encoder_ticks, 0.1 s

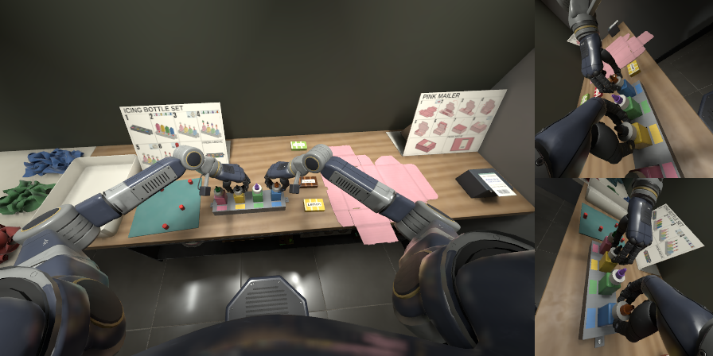R joints 46 52 -88 93 63 -59 -18, 474 -69 116, -1 -1 -100, 50 87 -1, 27, tips 15 25 124, 24 67 125, 6 68 125, -10 40 59, -21 40 53. L joints 45 62 -93 86 86 -56 -44, 474 84 116, 1 1 -100, -20 98 1, 26, tips 15 -26 124, 25 -68 125, 6 -67 125, -10 -40 59, -21 -39 54. Torso joints 719. Base. Camera 106 -5 710, 57 -4 -82, -7 -100 0
2577,2637,1050,3108,2759,1381,1842,27,15,25,124,24,67,125,6,68,125,-10,40,59,-21,40,53,2561,2756,986,3028,3028,1408,1546,26,15,-26,124,25,-68,125,6,-67,125,-10,-40,59,-21,-39,54,719,0,0,2048

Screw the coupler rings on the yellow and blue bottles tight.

2587,2553,1047,3188,2474,1332,2192,12,17,43,119,22,57,123,6,58,122,-10,41,57,-21,41,52,2475,2769,1040,2895,3172,1257,1221,11,16,-42,120,23,-58,123,6,-60,123,-10,-40,58,-21,-40,52,720,0,0,2048
